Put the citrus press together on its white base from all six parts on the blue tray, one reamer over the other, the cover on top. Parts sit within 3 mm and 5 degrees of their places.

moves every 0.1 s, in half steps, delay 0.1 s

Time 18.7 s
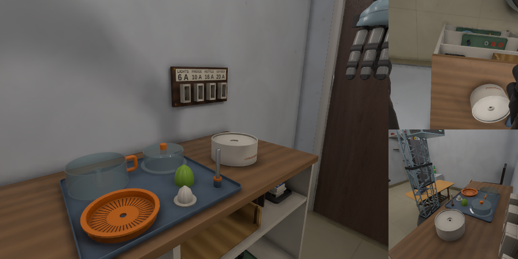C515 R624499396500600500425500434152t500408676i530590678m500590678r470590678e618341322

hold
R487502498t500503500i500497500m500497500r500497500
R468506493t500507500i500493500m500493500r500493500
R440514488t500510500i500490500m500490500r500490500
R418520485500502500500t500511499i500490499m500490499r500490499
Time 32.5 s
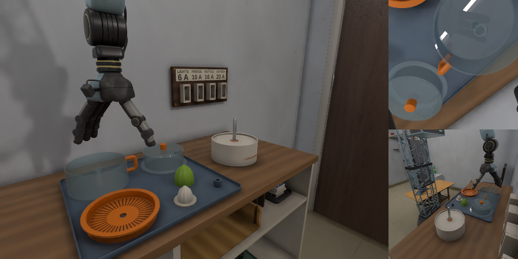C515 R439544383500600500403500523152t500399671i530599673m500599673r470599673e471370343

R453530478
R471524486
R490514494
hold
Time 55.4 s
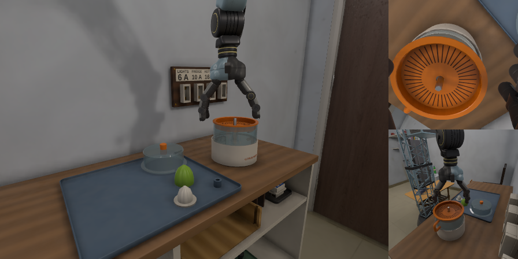C515 R527531414504600493402505517145t500416676i530583678m500584678r470574678e537362361

R452510419501484502500t500508500i500491500m500490500r500490500
R453512421501482502500t500506500i500489500m500489500r500489500
R454516420501480502500t500505500i500489500m500489500r500489500
R454520420502480503500t500507500i500489500m500489500r500489500
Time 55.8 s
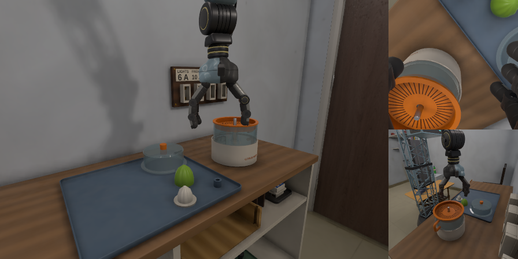C515 R517533398503600495400504504123t500425676i530570678m500571678r470562678e529357360

R455524422502480503500t500508499i500489500m500489500r500489500
R455526422504480502500t500509499i500489500m500489500r500488500
R456528424503480501500t500509499i500488500m500489500r500495500
R455530425501482502500t500509500i500488500m500488500r500495500
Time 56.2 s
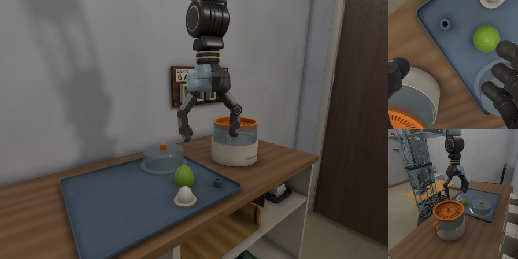C515 R508538382502600498400502490101t500434676i530557678m500558678r470550678e518357358

R457534425501482502500t500510500i500488500m500488500r500496500
R460540426502482503500t500510500i500495500m500495500
R461544432502484503500t500511500i500496500m500495500
R466544441503486501500t500510500m500497500
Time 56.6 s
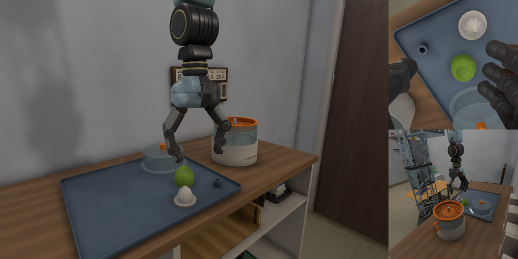C515 R500546368500600499402500478081t500444676i530548678m500549678r470546678e504362357

R474544455503488501500t500501500i500497500r500498500
R480542465501490502500t500503500i500496500m500495500r500496500
R489536481t500502500i500499500m500499500r500499500
R495526491500498500500
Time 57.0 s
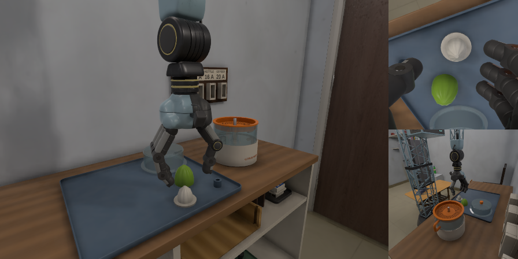C515 R495555360500600500404500471072t500449676i530544678m500545678r470544678e495370355

R499514498t500506500i500498500m500498500r500499500
R499504498t500503500i500501500m500501500r500501500
R500500500
hold
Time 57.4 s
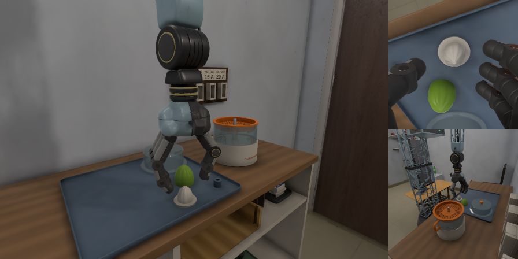C515 R495556360500600500404500471069t500453676i530545678m500545678r470544678e494372355

Rr500501500
R499508503t500503500i500496500m500496500r500496500
R500522504t500507500i500493500m500493500r500495500
R500536504t500506500i500495500m500495500
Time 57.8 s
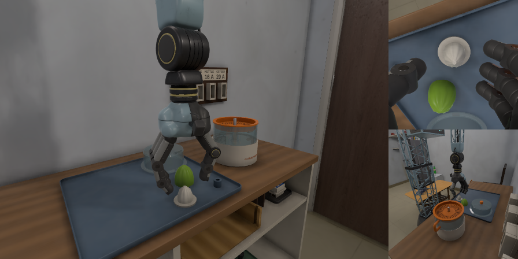C515 R495559361500600500404500471062t500456676i530541678m500541678r470541678e494374355

R499546503t500505500i500495500m500495500r500495500
R498544501t500505500i500495500m500495500r500495500
R500534500t500505500m500495500r500495500
R500518500i500499500m500499500r500499500
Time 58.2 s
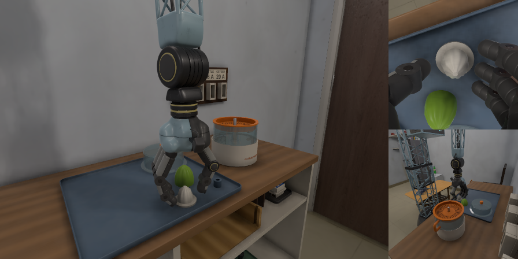C515 R495567361500600500404500471053t500460676i530537678m500537678r470537678e493382356

R502508499t500501500i500499500m500499500r500499500
Rt500502500i500499500m500499500r500499500
Rt500505499i500497500m500497500r500497500
Rt500501500i500499500m500499500r500499500
Rt500501500i500499500m500498500r500499500
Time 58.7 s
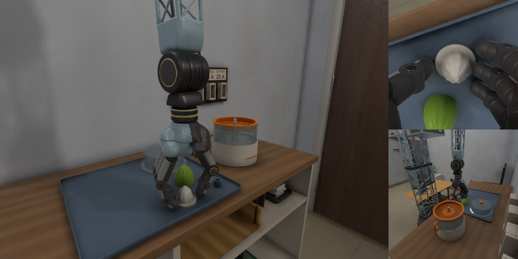C515 R495568361500600500404500471047t500464676i530535678m500535678r470535678e493383356

Rt500503500i500496500m500496500r500496500
Rt500507500i500493500m500492500r500493500
Rt500510500i500490500m500490500r500490500
Rt500501500i500499500m500499500r500499500
Rt500504499i500499499m500498499r500499499
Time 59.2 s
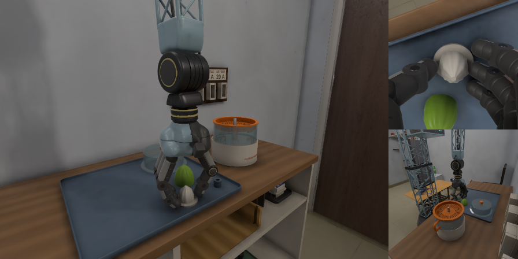C515 R495568361500600500404500471036t500470676i530527678m500529679r470527678e493383356

Rt500506498i500499499m500496498r500499499
Rt500509497i500496499m500495498r500496499
R500496500m500494499
R501478502t500507498m500492498r500497499
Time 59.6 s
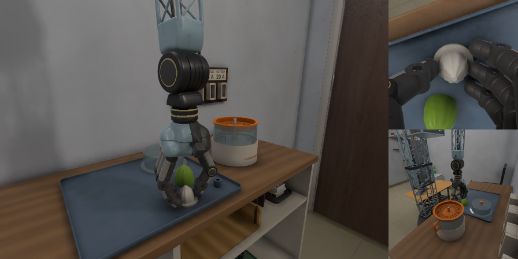C515 R495568361500600500404500471035t500473675i530525677m500531678r470525677e493383356

R503454505i500498500m500490498r500498500
R513430523r500498500
R526414541
R538414563498500501500i500499500m500489497
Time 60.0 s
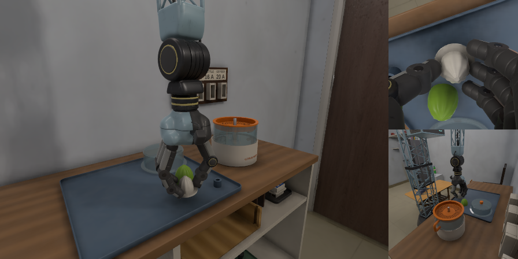C515 R497557364500600501404500471034t500473674i530524677m500531679r470524677e498371357

R546420573t500506499i500499500r500499500
R553430580499498503500
R553434585499498503500
R554442587499498503500
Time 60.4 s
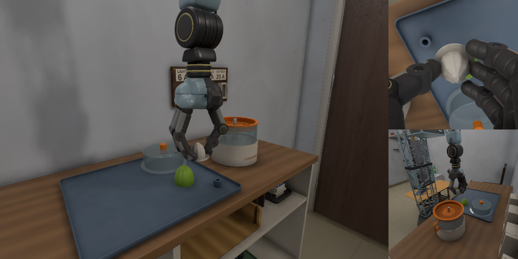C515 R506542378499600500404499470034t500473675i530523677m500531679r470523677e521358359

R556446590499498503500e615476503
R557452592498496504500e611486501
R557454592e606498500
R558460594499498503500e597506497
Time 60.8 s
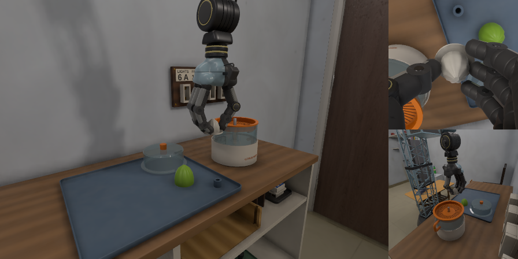C515 R519530399497600498405497468034t500473675i530523677m500531679r470522677e543355359

R559464595500498504500e588512496
R559472595e578526499
R558482594499498503500e567536501
R553498585501498502500
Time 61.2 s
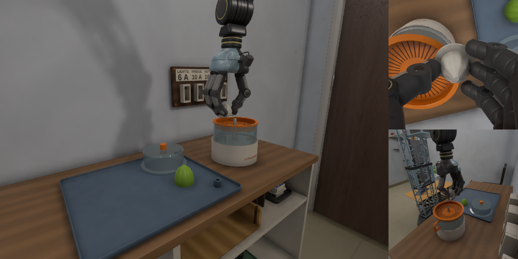C515 R529524416495600498406495467034t500473675i530523677m500531679r470522677e559359359

R544512569501498502500
R528524544
R513526523i500499500m500488497r500499500
R504518507
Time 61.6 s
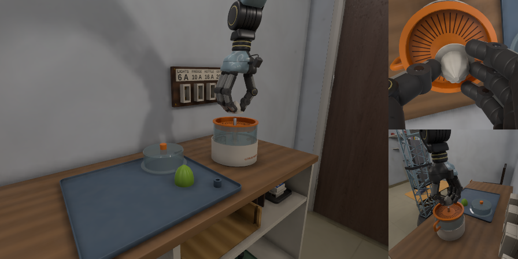C515 R537528428494600497406494466034t500473675i530523677m500531679r470522677e564369360

R501506502
R500500500
hold
hold
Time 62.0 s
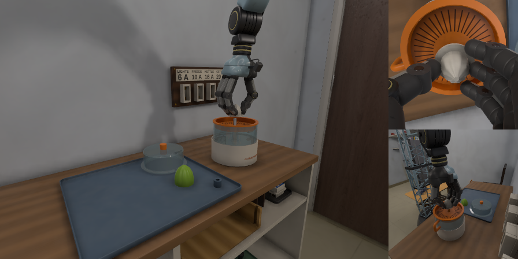C515 R538529429494600498406494466034t500473675i530522677m500530679r470522677e564370361

R500502500
R499504498
R497508499503500501500
R497510499
R500512500
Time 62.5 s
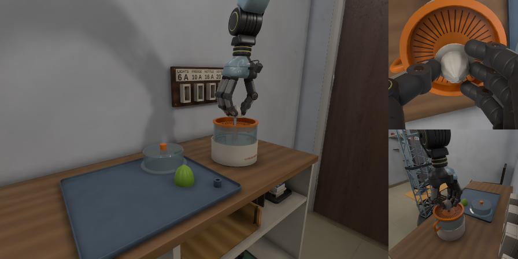C515 R537530429494600499406494466034t500473675i530522677m500530679r470522677e564370361

R500512500
R500512500
R500512500
R500512500
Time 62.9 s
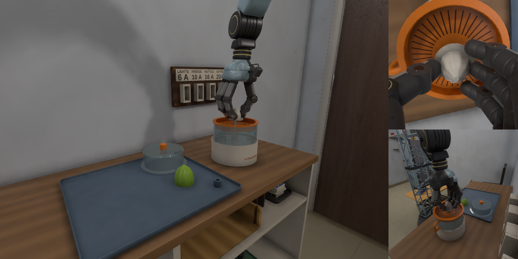C515 R538532429494600499406494466034t500473675i530522677m500530679r470522677e564373361

R500512500
R499512498
R499512498
R499512498
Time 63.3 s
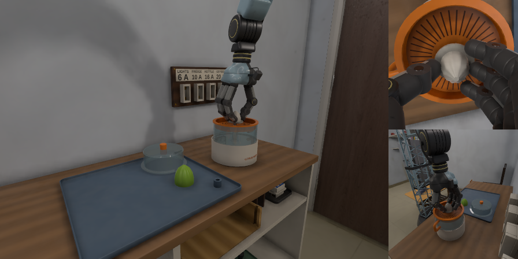C515 R537535428494600499406494466034t500473675i530522677m500530679r470522677e564375362

R500512500
R500510500
hold
Rt500506499m500487496
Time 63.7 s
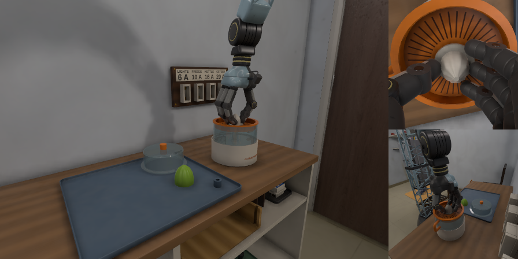C515 R537537429494600499406494466034t500473675i530522677m500531679r470522677e563376362

hold
hold
Rt500504499m500491498
R500500500t500501500m500498500
Rt500499500m500501500
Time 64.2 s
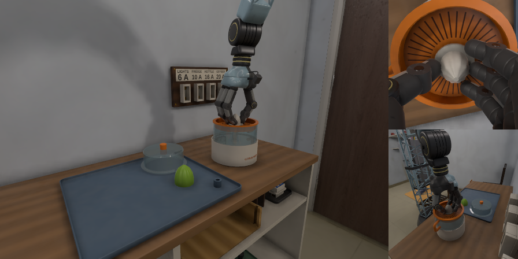C515 R537537429494600499406494466035t500473675i530522677m500531679r470522677e563376362

Ri500501500r500501500
Rt500498500i500502500m500501500r500502500
R500496500t500501500i500501500m500499500r500501500
R500480500t500498500i500502500m500502500r500502500
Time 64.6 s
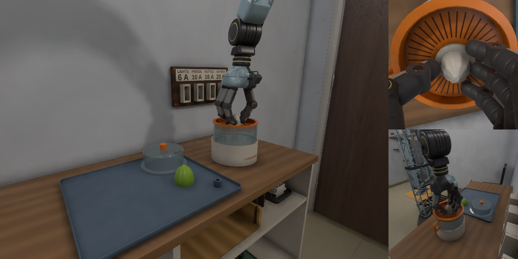C515 R537537429494600499406494466037t500472675i530523677m500532679r470523677e563376362

R500458500t500495500i500506500m500505500r500506500
R499438498t500490500i500512501m500508499r500512501
R494430494499500498500t500487500i500514501m500509499r500515501
R478442478t500486500i500515501m500510499r500515501
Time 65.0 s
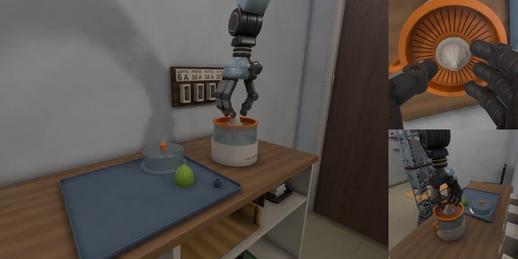C515 R537524428495600499406495466054t500462676i530535678m500540678r470535678e564367360

R457464458499502498500t500488501i500512501m500509500r500513501
R438490436t500492500i500508500m500506500
R428508426499502498500m500502500
R425522421498502497500t500498500i500502500m500499500
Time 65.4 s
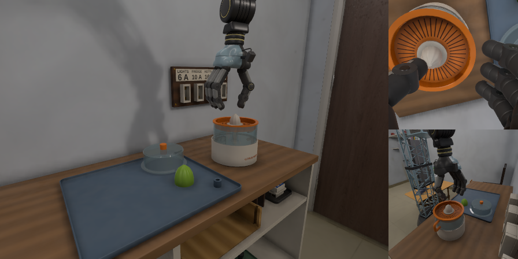C515 R526522417495600500406495467070t500453676i530544678m500547678r470545678e555357359

R426532423500504496500m500499500
R427538424
R430544425501502497500
R433550428499502498500
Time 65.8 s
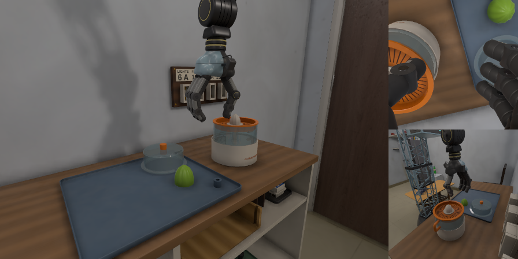C515 R512530402497600500405498469070t500452676i530545678m500546678r470545678e537356360

R433554430499502498500
R436560433501502497500
R441564437500502496500
R453564451
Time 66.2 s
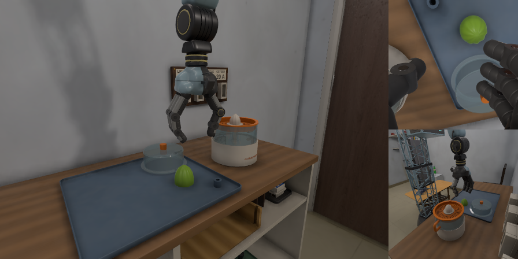C515 R497543387500600500404500471070t500452676i530545678m500546678r470545678e517362360

R466558464499502498500
R482548480
R491536489
R498520497
